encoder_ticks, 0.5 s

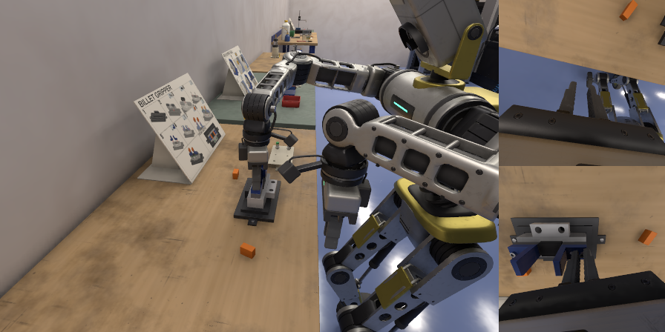R joints 100 5 -102 77 -78 81 -113, 459 36 93, 0 0 -100, -5 100 0, 9. L joints 118 76 -106 127 -78 95 40, 330 300 152, 0 0 -100, -17 -99 0, 21. Torso joints 380. Base. Camera 466 697 507, 1 -88 -48, -100 -2 0
3183,2100,887,2923,1163,2974,765,9,3392,2918,841,3491,1161,3131,2507,21,380,0,0,2048

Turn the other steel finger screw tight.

3215,2091,841,2920,1206,2940,1489,0,3391,2917,841,3491,1160,3130,2507,21,380,0,0,2048
